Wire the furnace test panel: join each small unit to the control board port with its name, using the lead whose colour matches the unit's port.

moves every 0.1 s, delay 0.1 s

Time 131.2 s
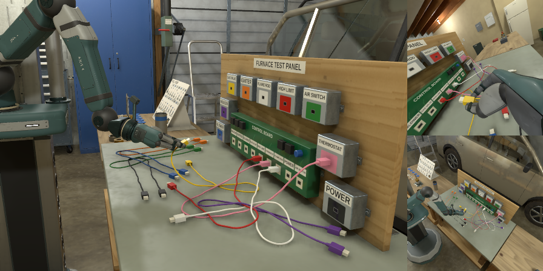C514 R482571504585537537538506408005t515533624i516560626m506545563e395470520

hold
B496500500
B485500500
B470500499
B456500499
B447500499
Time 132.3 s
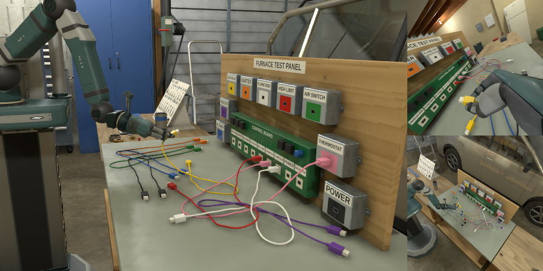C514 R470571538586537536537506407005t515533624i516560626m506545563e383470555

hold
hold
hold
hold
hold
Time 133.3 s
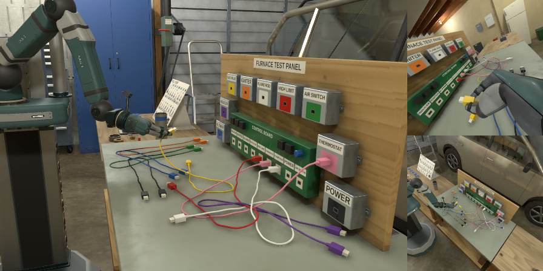C514 R469571541586537536537506407005t515533624i516560626m506545563e383471557

R516508472502504501500
R522511462502506501500
R528513455502506501500
R534513454503506501500
R540511464
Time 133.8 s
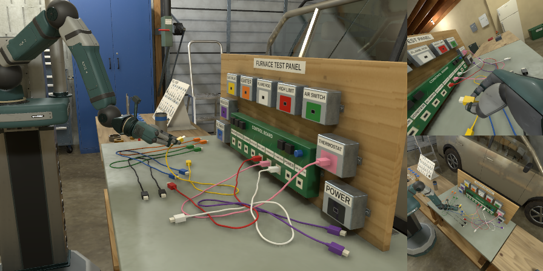C514 R479575526588537531530509405005t515533624i516560626m506545563e386478551

R545509477501501500500
R551505493501498500500
R555503506501496500500
R552503511500496500500
R545505511500496500500
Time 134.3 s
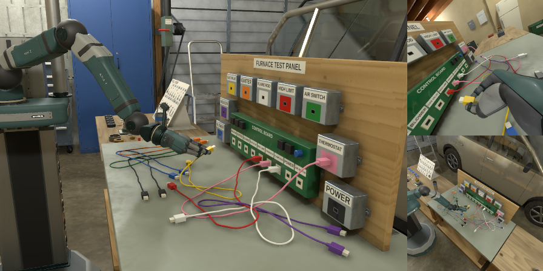C514 R507580519587537532530512405005t515533624i516560626m506545563e396497549

R536508507
R529511505500498500500
R523511503
R518510502500499499500
R512507501
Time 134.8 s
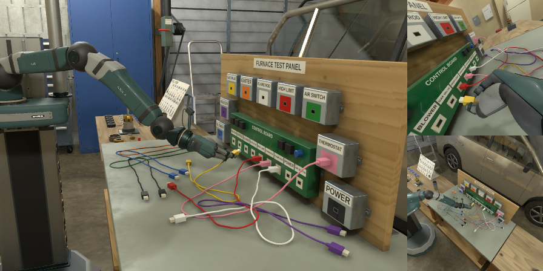C514 R524585522586537536534512407005t515533624i516560626m506545563e400513551

R507504501
R503502500
R502501500
hold
hold
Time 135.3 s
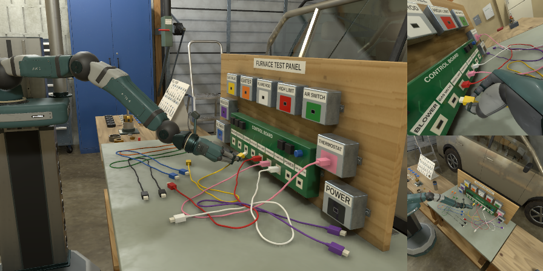C514 R527587522586536536534512407005t515533624i516560626m506545563e401518551

R500500500
Rt501517494i504480492
hold
hold
hold
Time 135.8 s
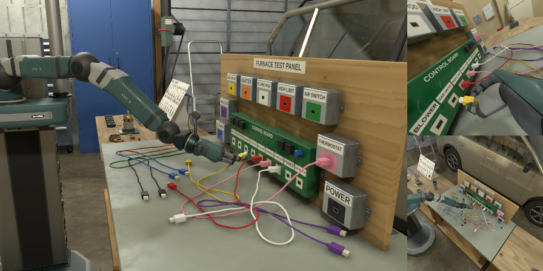C514 R527587522586536536534512407005t515532624i518559626m506545563e401518551

hold
R494500502498499500500
R487502506497499499500
R480506514495497498500t503518494
R479510521493496498500
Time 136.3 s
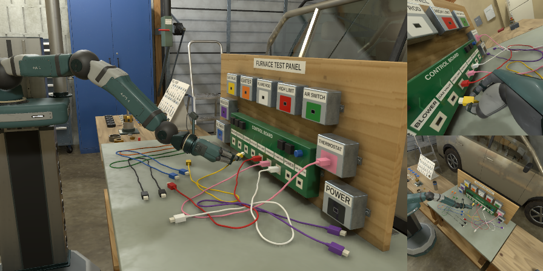C514 R523588524586536536536509407005t514532624i518559626m506545563e401513552

R484515521494496498500
R491518517496497498500
R496518510498498499500t504518494i501481492
R499514504499499500500
R500509501
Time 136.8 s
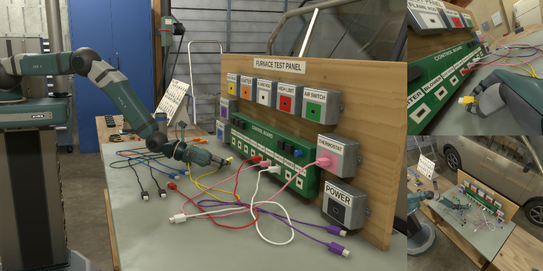C514 R517596532585537538541500409005t515532624i518559625m506545563e402516554

R500506500
R500503500
hold
R500498499
R500494497
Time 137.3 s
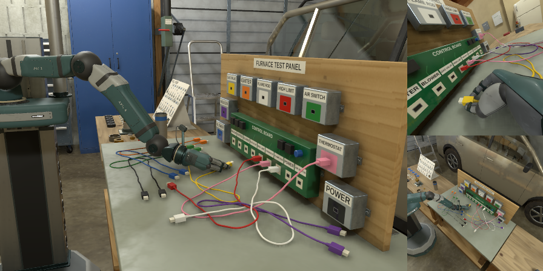C514 R517597532585537538541500409005t516532624i518559625m506545563e402517554

R501485490500501500500
R503478484500502500500
R506475479501503500500
R510477479
R514484486500501500500
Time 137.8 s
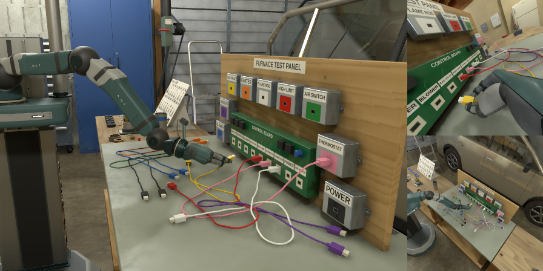C514 R519588525586537535538501407005t516532624i518559625m506545563e400512551

R516492494
R512497498
R508498500
R504500501
R503500501500500500500t503518494
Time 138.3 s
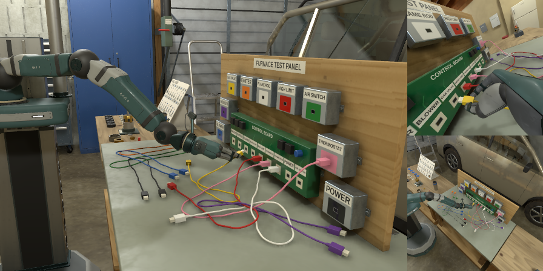C514 R525585522586538535538500407005t516532624i518559625m506545563e401516551

hold
hold
hold
R500500500
hold
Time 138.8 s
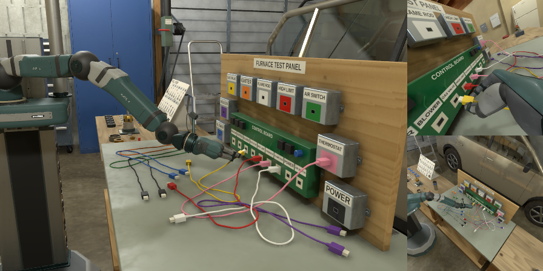C514 R526585523586538535538501407005t517532624i518559625m506545563e401517551

hold
R494501502
R487504506
R481509514500499500500
R480514520500498500500
R485518520500498500500
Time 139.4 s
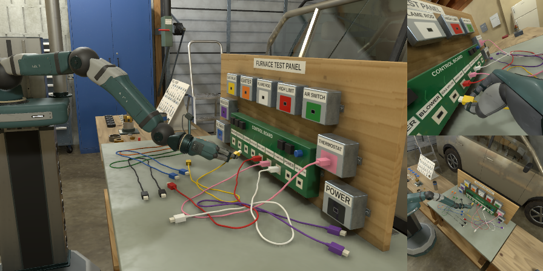C514 R520588526585538536539501408005t517532624i518559625m506545563e401512552

R492520516500498500500
R497519509
R499515504
R500509501
R500505500
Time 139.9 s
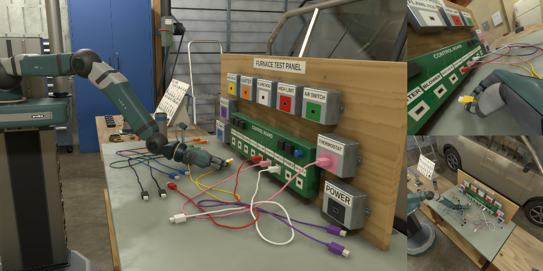C514 R517597532585538538541500409005t517532624i518559625m506545563e402516554

R500503500
R500501500
R500497499
R500493497
R501485490500501500500
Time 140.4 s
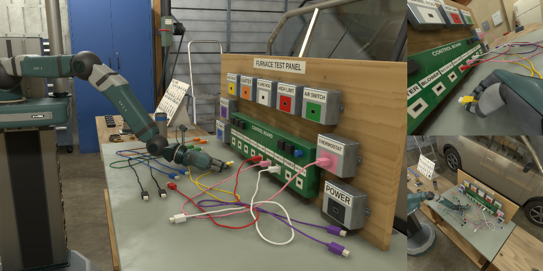C514 R518597532585538538541500409005t518532624i518559625m506545563e401516554

R503478483500502500500
R506475479500502500500
R510477480500502500500
R515483486
R516491493
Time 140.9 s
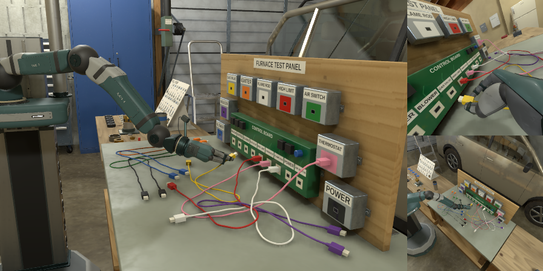C514 R520587524586538535538500407005t518532624i518559625m506545563e400512551

R512497498
R507499500
R504500501
R503500501
hold
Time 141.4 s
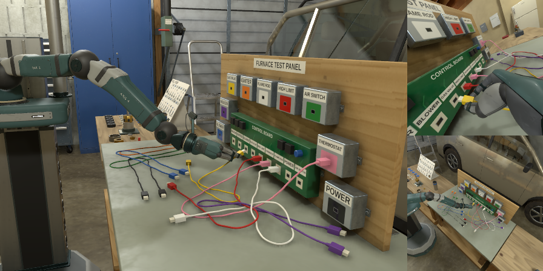C514 R526585523586538535538501407005t518532624i518559625m506545563e401516551

hold
R500500500500500500500
hold
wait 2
R503502500501500501500
R507504500503500503500
